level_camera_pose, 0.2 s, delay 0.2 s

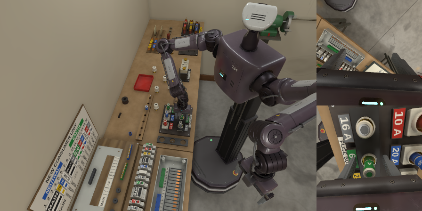R 102 1208 879, 0 100 0, -98 0 18, 63. L 283 779 260, 0 100 0, 43 0 -90, 110. Base. Camera 1249, -4 77 63, 100 5 0
R525802470500600500402500518063 L571695315500600500543500410110 B500500500

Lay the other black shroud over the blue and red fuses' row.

R525798470500600500402500518063
